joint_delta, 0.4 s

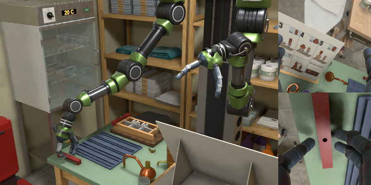R joints 11 40 38 16 -44 154, 729 -326 814, -6 -1 -100, -99 -13 6, 31, tips 0 -25 145, 12 25 146, -12 23 147. L joints 16 12 147 46 -92 113, 547 253 1245, 80 10 -59, 31 -91 28, 126, tips 0 75 145, 12 -74 147, -12 -74 147. Torso joints 668. Base. Camera 1467 817 1626, -69 -63 -36, -67 74 -2

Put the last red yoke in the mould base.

R500509467508523490484t500508500i500492500m500490499 Li500500500m500500500 B500500500
